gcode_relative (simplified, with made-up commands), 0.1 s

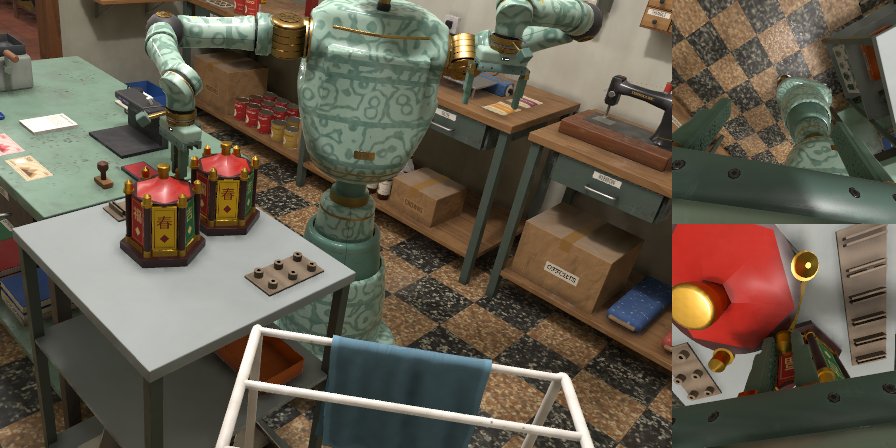R 391 -469 173, 1 -1 -100, -79 -61 0, 17. L 352 241 408, 1 0 -100, 0 -100 0, 110. Base. Camera 1761 -277 852, -86 12 -50, 6 99 13

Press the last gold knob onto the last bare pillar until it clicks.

T1 G91 G1 X0.0 Y-0.4 Z1.0 A0.0 B0.0 C0.0 S0.0
